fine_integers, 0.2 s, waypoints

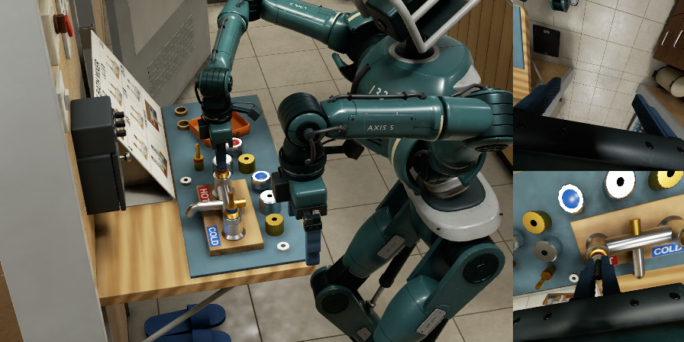R 424 -135 119, 0 0 -100, 1 100 0, 11. L 371 467 395, 0 0 -100, 0 100 0, 110. Base. Camera 601 1456 1263, -13 -80 -59, -98 19 -4
42375,-13466,11919,101,31399,51,1052,37134,46651,39528,-1,31413,-5,11000,0,0,0

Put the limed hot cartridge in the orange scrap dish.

42395,-13470,11915,111,31388,58,9,37140,46650,39530,-1,31414,-4,11000,-15,-13,-1
